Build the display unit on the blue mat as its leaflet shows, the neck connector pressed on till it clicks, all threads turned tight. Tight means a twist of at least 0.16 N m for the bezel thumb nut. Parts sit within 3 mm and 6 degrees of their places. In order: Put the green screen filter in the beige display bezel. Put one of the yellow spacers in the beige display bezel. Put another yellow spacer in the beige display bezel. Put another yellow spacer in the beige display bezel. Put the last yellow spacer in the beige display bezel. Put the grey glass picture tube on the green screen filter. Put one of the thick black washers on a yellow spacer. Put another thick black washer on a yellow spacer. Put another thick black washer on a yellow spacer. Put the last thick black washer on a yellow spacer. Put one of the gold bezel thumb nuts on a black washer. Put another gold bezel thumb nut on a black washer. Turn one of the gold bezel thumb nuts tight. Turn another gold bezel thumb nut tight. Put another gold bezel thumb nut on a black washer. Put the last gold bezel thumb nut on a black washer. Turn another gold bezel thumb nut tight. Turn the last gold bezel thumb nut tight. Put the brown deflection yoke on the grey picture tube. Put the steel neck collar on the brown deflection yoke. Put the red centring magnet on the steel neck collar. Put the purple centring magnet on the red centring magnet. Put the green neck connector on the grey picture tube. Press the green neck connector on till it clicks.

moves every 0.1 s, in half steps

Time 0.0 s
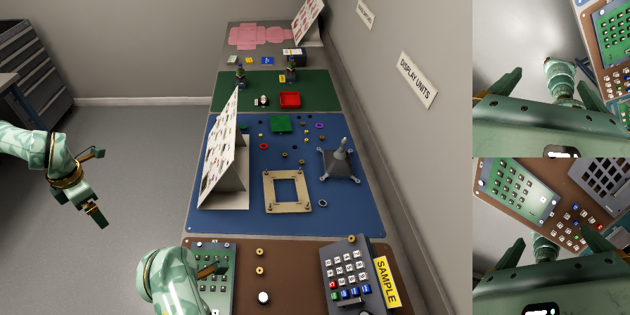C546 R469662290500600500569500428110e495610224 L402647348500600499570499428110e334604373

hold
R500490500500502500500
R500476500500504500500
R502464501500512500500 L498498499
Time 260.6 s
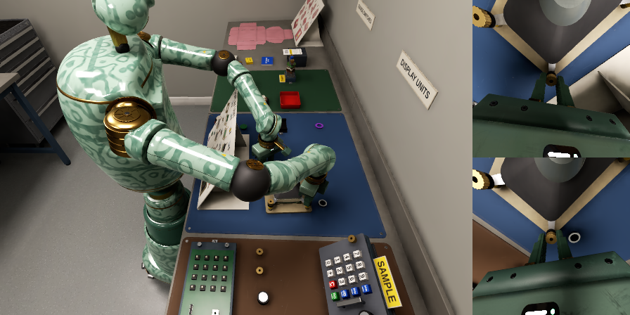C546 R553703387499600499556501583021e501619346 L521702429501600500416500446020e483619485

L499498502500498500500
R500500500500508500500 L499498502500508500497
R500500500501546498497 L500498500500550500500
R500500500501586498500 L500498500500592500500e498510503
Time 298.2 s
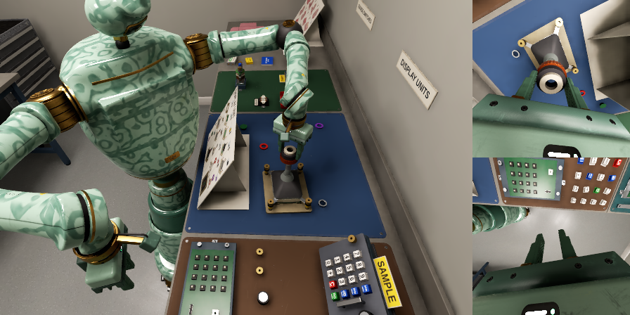C546 R438640303500600500522500403030e370592324 L537663408500600499421500562053e540595481

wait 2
L500500500
L501504497
L501508497
L500514500
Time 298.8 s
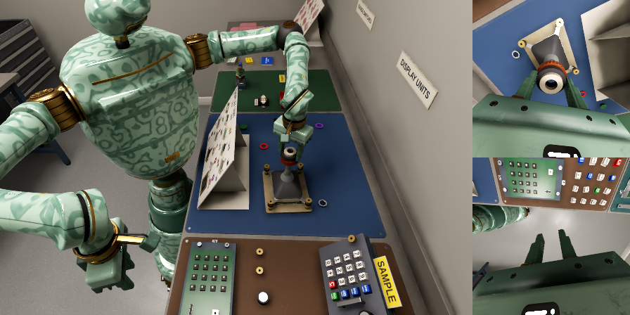C546 R438640303500600500522500403030e370592324 L537665408500600499421500562053e540596480

L498518501
L498522501
L498526501
L498530501
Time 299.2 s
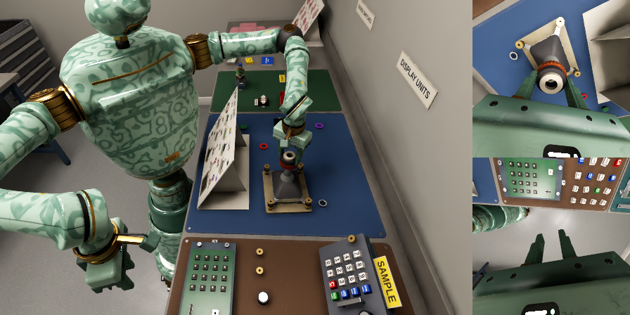C546 R438640303500600500522500403030e370592324 L537669408500600499421500562053e540598479

L500534500
L498538501
L498542501
L497542499
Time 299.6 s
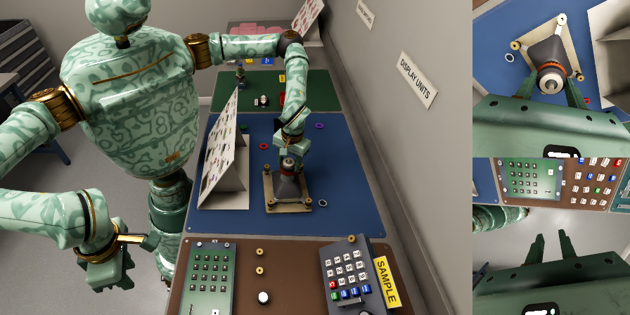C546 R438640303500600500522500403030e370592324 L537679408500600500421500561053e541603478

L497536499
L498528501
L498518501
L498510501
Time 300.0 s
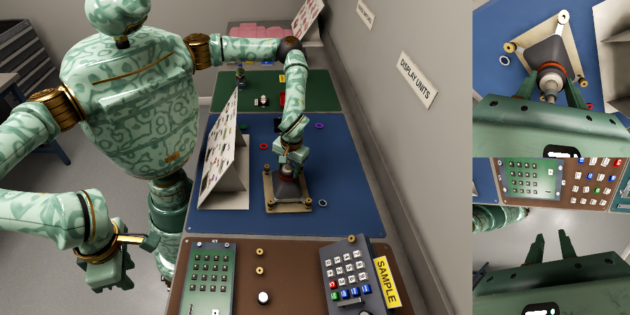C546 R438640303500600500522500403030e370592324 L537686408500600499421500561053e540607477

hold
hold
hold
L497500499500500500510
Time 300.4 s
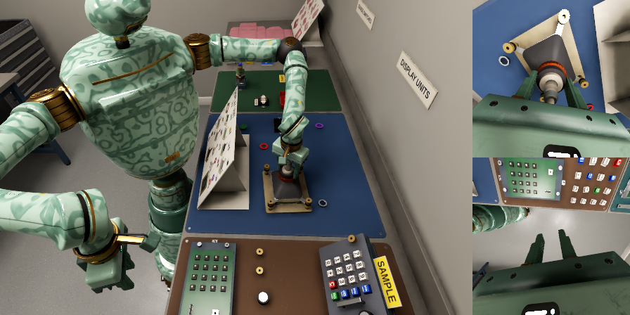C546 R438640303500600500522500403030e370592324 L537687408500600499421501562053e540607477

hold
hold
L501498502
L501488502
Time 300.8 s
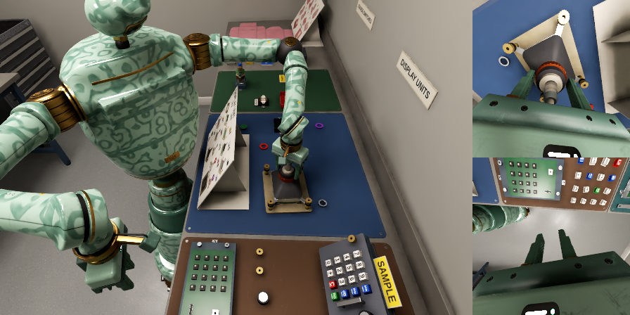C546 R438640303500600500522500403030e370592324 L537686408500600500421500562063e540607477

L501470502
L500446500
L500424500
L513418494500494500500e498456505
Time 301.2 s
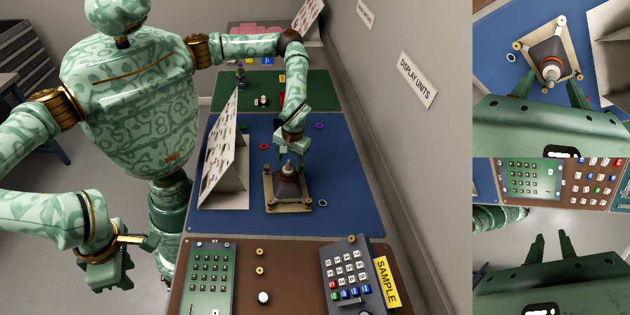C546 R438640303500600500522500403030e370592324 L537673408500600499421501561063e540602479

L534430484501486502500e497460488
L560454472501478502494
L579478461500472500500
L586502457500468500490
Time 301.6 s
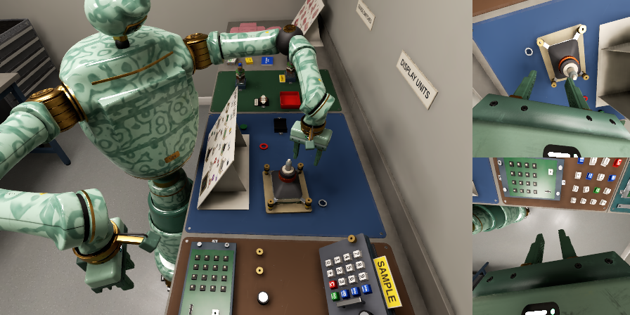C546 R438640303500600500522500403030e370591324 L549664402499600499413500548057e540596473

L584524458500466500500
L576546464501464497494
L558570473501464497500
L540588481499466498496
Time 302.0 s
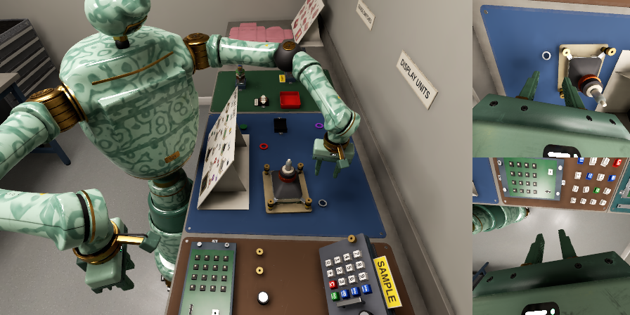C546 R438640303500600500522500403030e370591324 L565674394499600500403499524046e537603459

L524596489498466496500
L511598495498466496500
L504598498499466498500e484550470
L501588502499472498500
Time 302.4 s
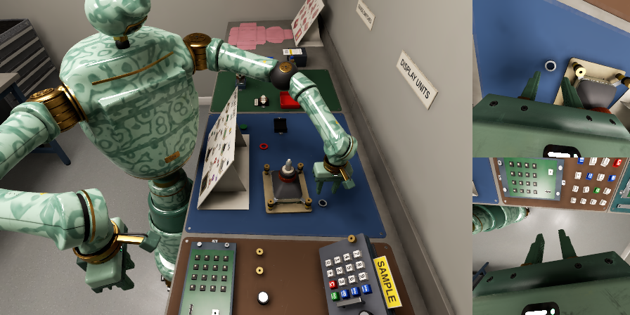C546 R438640303500600500522500403030e370592324 L568697392500600499400500495042e534615452

L500570500499480498500
L498550501499488498500
L498532501
L501518502
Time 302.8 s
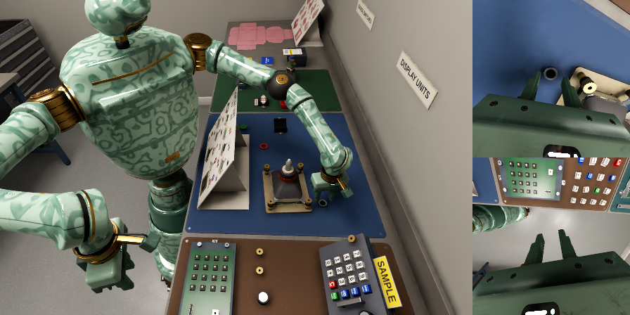C546 R438640303500600500522500403030e370592324 L568707392500600499401500488042e531623448

L500508500500500500500
hold
L498498501
hold
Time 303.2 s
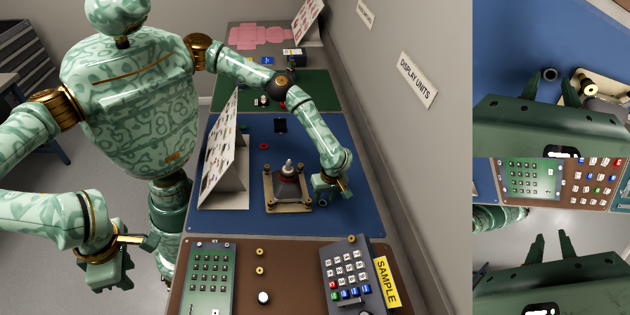C546 R438640303500600500522500403030e370592324 L568708392500600499401500488042e531624448

hold
hold
L500514500
L503526501
L500526500
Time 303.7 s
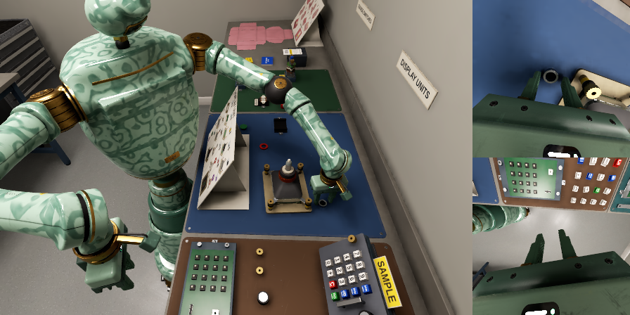C546 R438640303500600500522500403030e370592324 L569711392500600499401500488042e529626446

L500518500
hold
hold
hold
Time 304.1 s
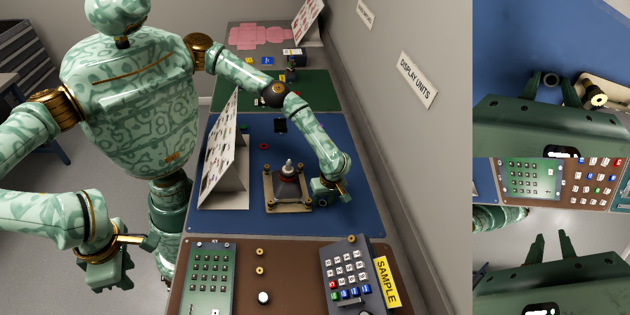C546 R438640303500600500522500403030e370592324 L569713392500600499401500488042e528628445

L498500501500500500483
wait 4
L500498500500500500495
hold
hold
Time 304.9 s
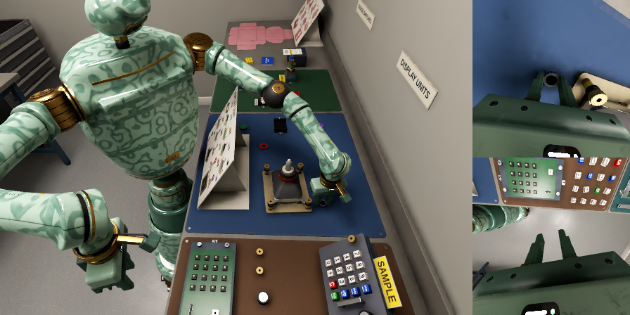C546 R438640303500600500522500403030e370592324 L569713392500600499401500488029e528628445

L498478501
L498454501500498500500
L497428504500494500500
L492410506500490500500e532430540
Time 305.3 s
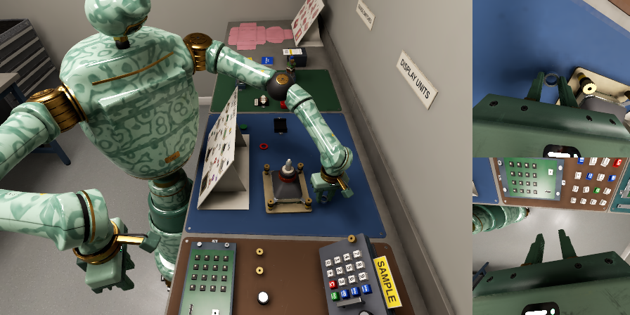C546 R438640303500600500522500403030e370592324 L568707392500600499401500486029e532621449

L485400509500488500500e529422544
L474398515501486502500e524424546
L461402521501486502500e519430551
L450410526501488502500e514434553
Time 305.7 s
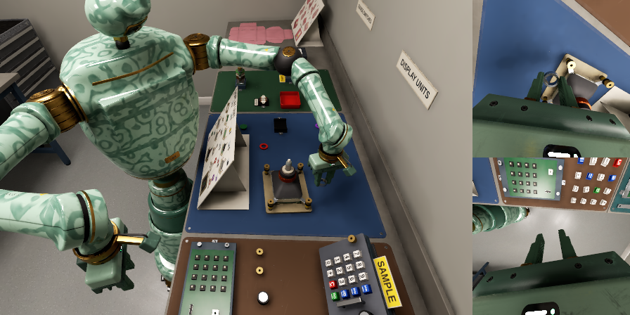C546 R438640303500600500522500403030e370592324 L564685394501600499403501477029e538605460

L438422533501488502500
L427434538501486502500
L421444539501486502500
L421456539501488502500
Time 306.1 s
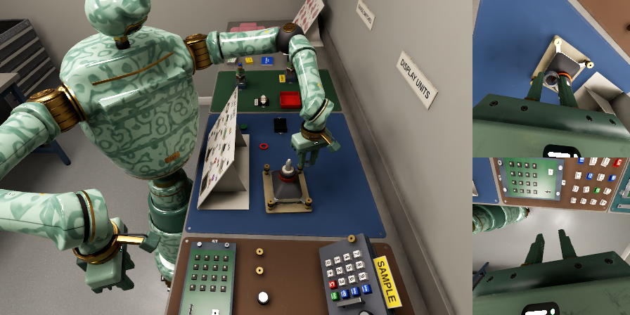C546 R438640303500600500522500403030e370592324 L548668402501600498406500466029e539593473

L432476534502492504500
L448496526502496504500
L472510515501498502500
L489516505
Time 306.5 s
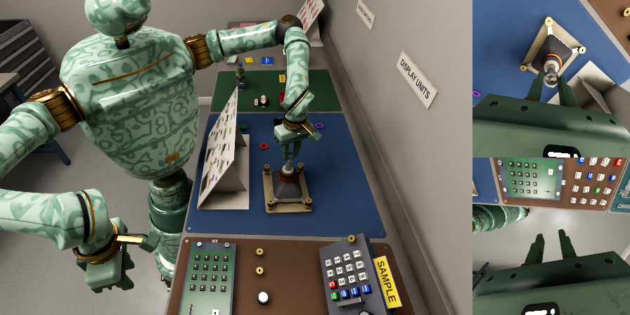C546 R438640303500600500522500403030e370592324 L537666408500600499407500463029e539591479

L498512501
hold
L498500501
hold
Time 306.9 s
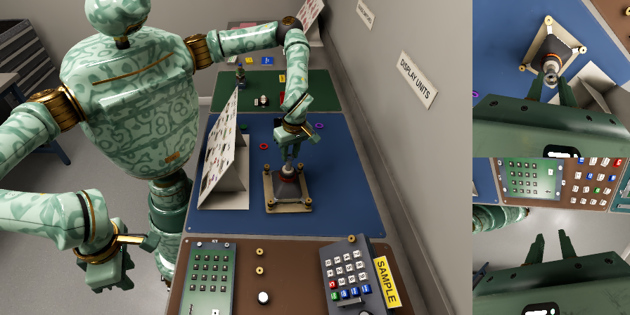C546 R438640303500600500522500403030e370592324 L537667408500600499407499463029e539591479

hold
hold
L500502500
L500504500
L500508500
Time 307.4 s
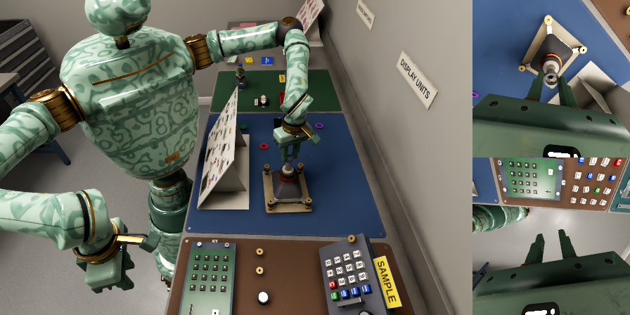C546 R438640303500600500522500403030e370592324 L537668408500600499407499463029e539592478

L499514503
L499520503
L500524500
L500528500
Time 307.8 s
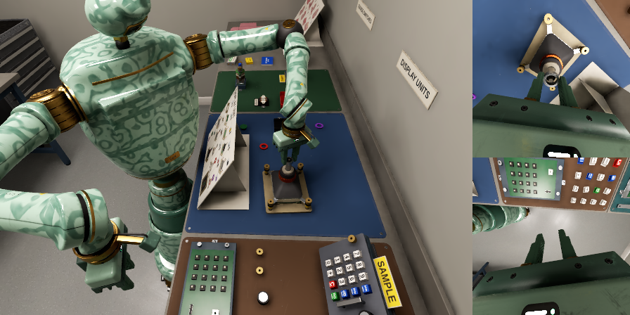C546 R438640303500600500522500403030e370592324 L537672408500600499407500463029e540594478

L498530501
L498530501
L498526501e500506491
L498518501
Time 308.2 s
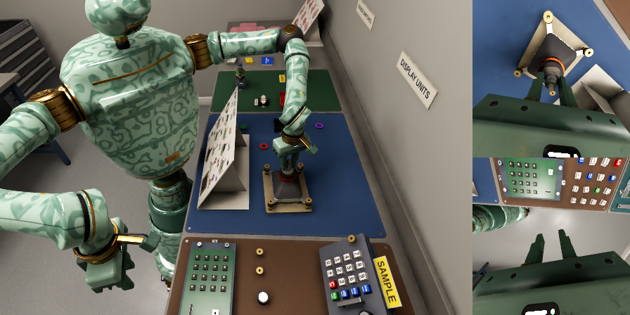C546 R438640303500600500522500403030e370592324 L537679408500600499407500463029e540597476

L500510500
L498504501
hold
hold
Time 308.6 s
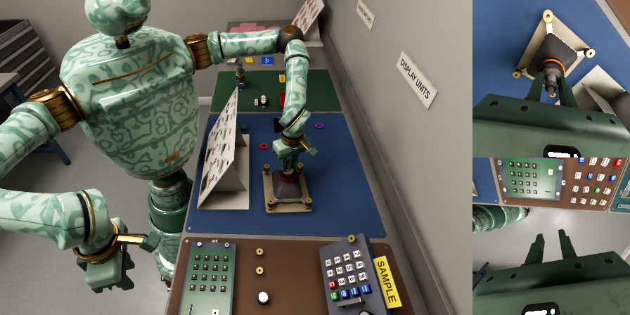C546 R438640303500600500522500403030e370592324 L537681408500600499407500463029e540597476

L498500501500500500510
hold
hold
hold
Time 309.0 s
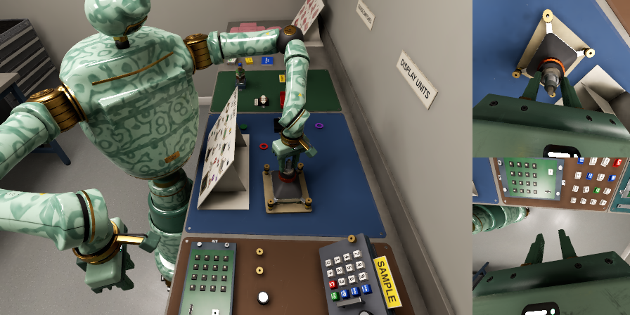C546 R438640303500600500522500403030e370592324 L537681408500600499407500463039e540597476

L500488500
L500468500
L499450507
L495440518
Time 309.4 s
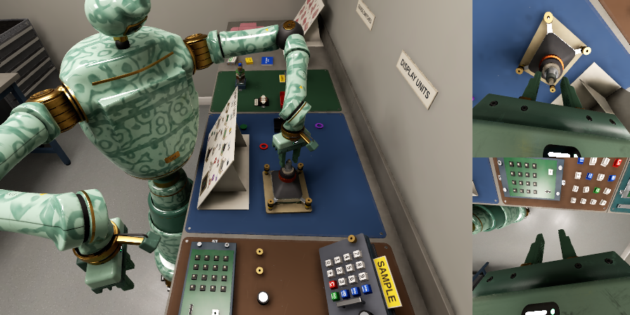C546 R438640303500600500522500403030e370592324 L537673409500600499407500463039e540594478

L490460540502498499500
L482504566502496499500
L477538584500494500504
Re500498500 L478552585500494500500e495542580
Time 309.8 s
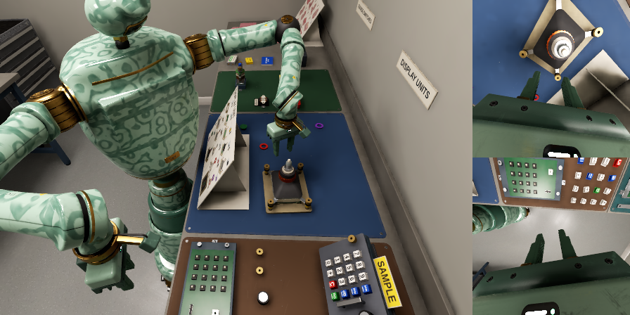C546 R438640303500600500522500403030e370592324 L533675424501600499409500460043e539595491

L477556584501494502500e490544578
L478556581501494502500e485538571
L477556579500494500505e479538569
L478556581500494500500e473540570
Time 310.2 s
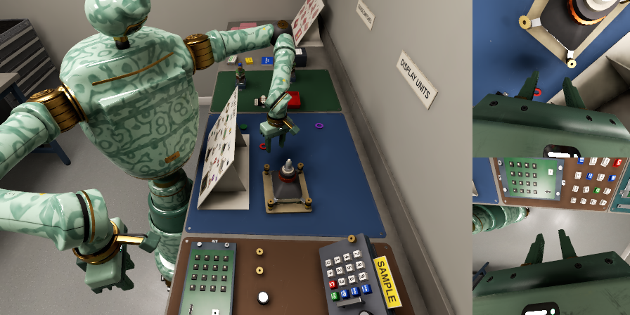C546 R438640303500600500522500403030e370591324 L529688442500600499410500456048e536604507

L478556581500494500500e470532572
L479556583500494500500e466524564
L479554578500494500500e465518558
L480552576500494500500
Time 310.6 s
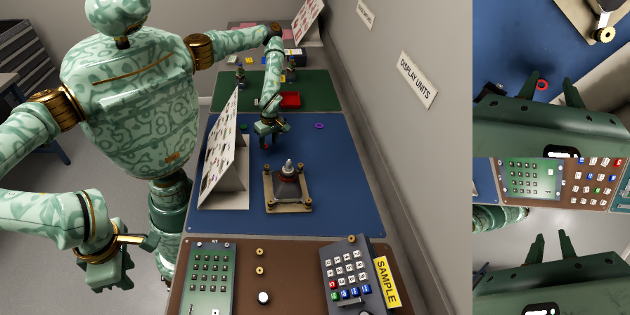C546 R438640303500600500522500403030e370591324 L525699457500600499412500452048e529610522

L481546568500496500500
L484538556500496500500
L490526540
L494516525
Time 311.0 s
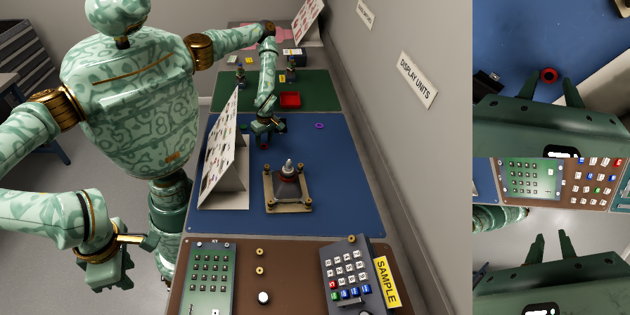C546 R438640303500600500522500403030e370591324 L522708470500600499414500450048e524610530

L496510515
hold
hold
hold
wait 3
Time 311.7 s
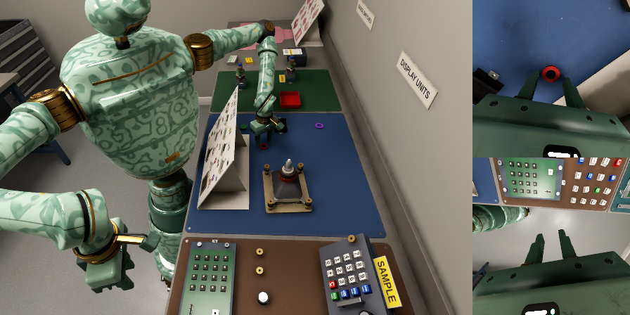C546 R438640303500600500522500403030e370591324 L521709472500600499414500450048e523610531

hold
L499500498
hold
L500500500
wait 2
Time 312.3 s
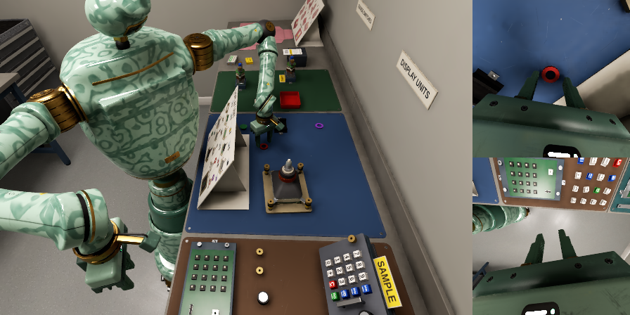C546 R438640303500600500522500403030e370591324 L521709472500600499414500450048e523610530

L501512502500502500500
L504524503502504499500
L502522504
L501514502
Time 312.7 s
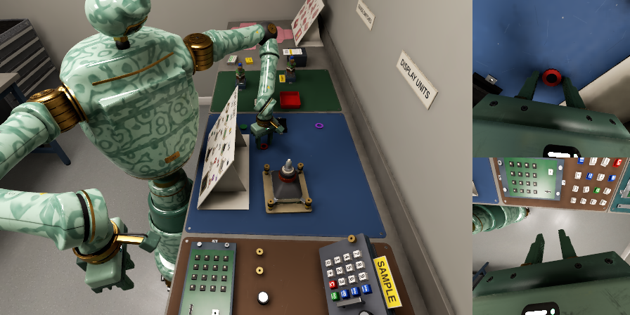C546 R438640303500600500522500403030e370591324 L522713472500600500413500451048e525611528

L500506500
hold
hold
L498500501500500500484
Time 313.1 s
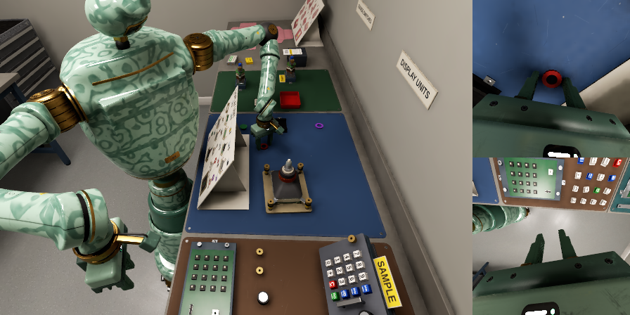C546 R438640303500600500522500403030e370591324 L522714472501600500413500451048e526611527

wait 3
L500498500500500500494
hold
hold
L500500500
hold
L500496500
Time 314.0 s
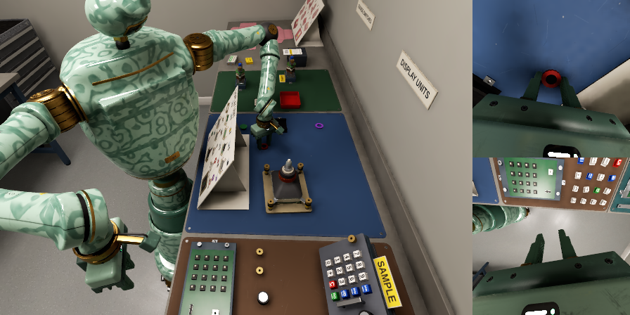C546 R438640303500600500522500403030e370591324 L522714472500600500413500451037e526611527

L500480500
L500460496
L503442479
L508430461
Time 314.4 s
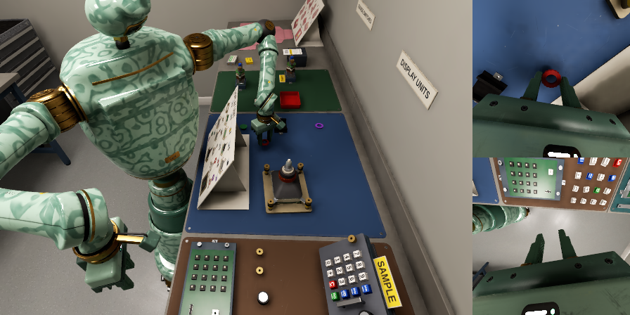C546 R438640303500600500522500403030e370591324 L523704469501600500413500451037e523610530

L514428445
L517432432
L520438424
L521442422
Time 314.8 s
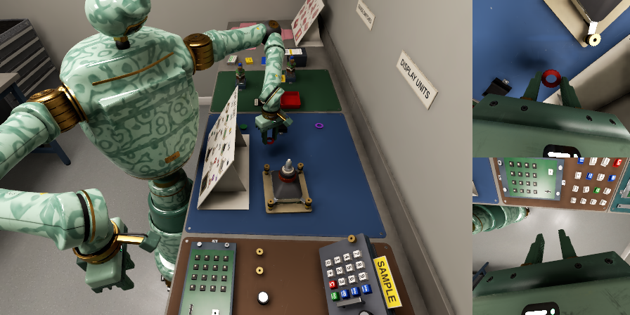C546 R438640303500600500522500403030e370591324 L526689453500600500413500451037e528609523

L520446420
L519448418
L521448417
L521448417
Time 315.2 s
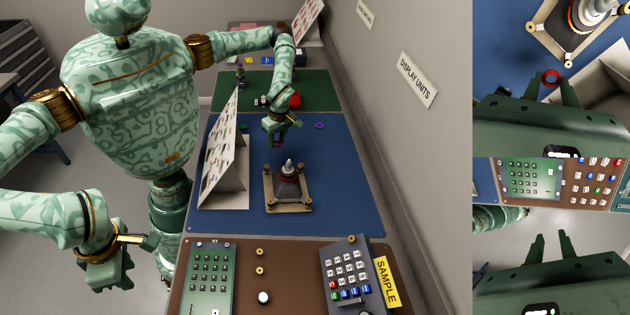C546 R438640303499600500522500403030e370591324 L530679437500600500413500451037e536606508

L521448417
L519450418
L519454418
L520462424
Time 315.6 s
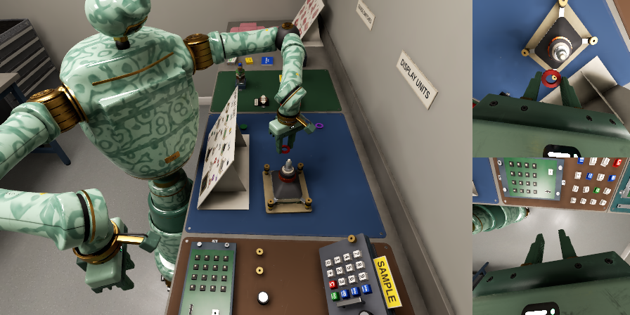C546 R438640303500600500522500403030e370591324 L535667417500600500413500451037e540601491

L516480435
L511498453
L506510475
L503514492
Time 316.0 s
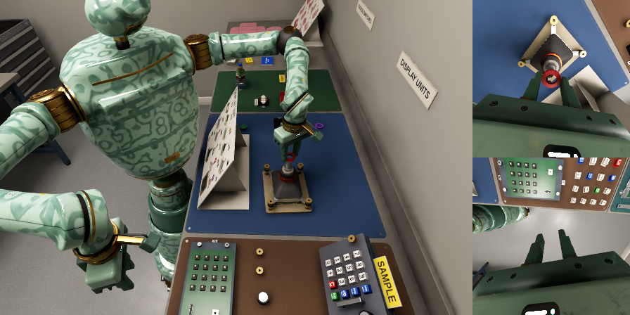C546 R438640303500600500522500403030e370591324 L537667408500600500413500451037e540600480

L501510502
hold
hold
hold
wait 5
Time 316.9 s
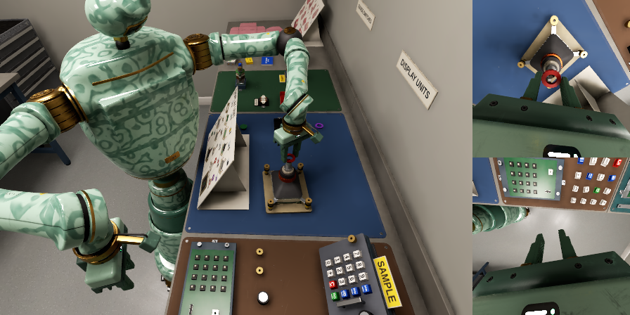C546 R438640303500600500522500403030e370591324 L537668408500600500413500451037e541601480

L499502503
L499504503
L498508501
L500512500
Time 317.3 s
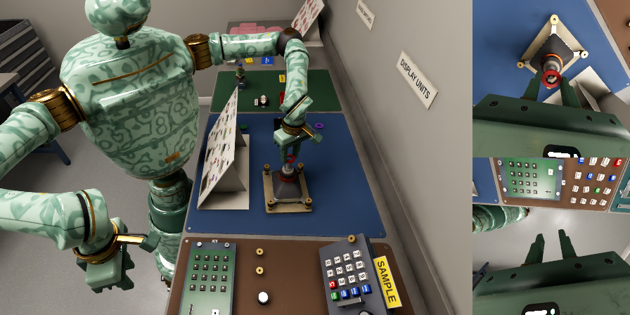C546 R438640303500600500522500403030e370591324 L537669408500600500413500451037e541601480

L500516500
L500518500
L498522501
L498524501
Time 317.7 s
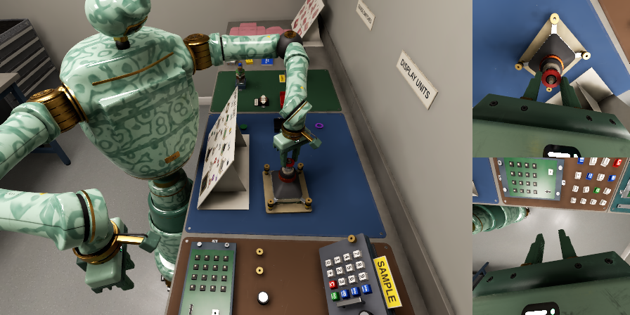C546 R438640303500600500522500403030e370591324 L537673408500600500413500451037e541603480

L498522501
L501520502
L500514500
L498510501
